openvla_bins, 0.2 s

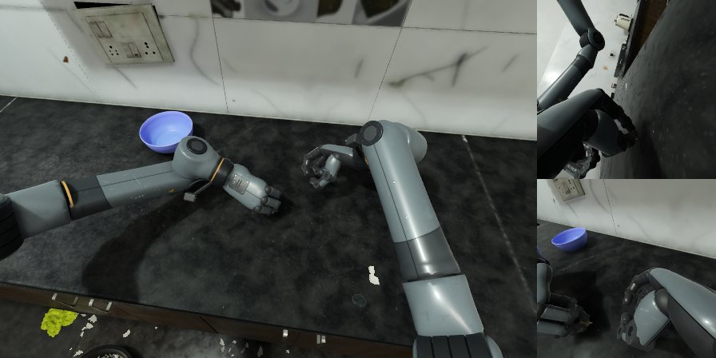R 98 2 654, -60 69 41, -20 -62 76, 4, tips 17 32 108, 25 60 109, 6 44 75, -13 40 67. L 10 64 657, 61 29 74, -63 -39 67, 0, tips 16 -37 123, 24 -53 125, 6 -44 70, -13 -40 62. Camera 584, -1 -60 -80

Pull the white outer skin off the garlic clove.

128 128 128 128 128 128 10 128 128 128 128 128 128 128 128 128 128 128 128 128 128 128 128 128 128 0 128 128 128 128 128 128 128 128 128 128 128 128
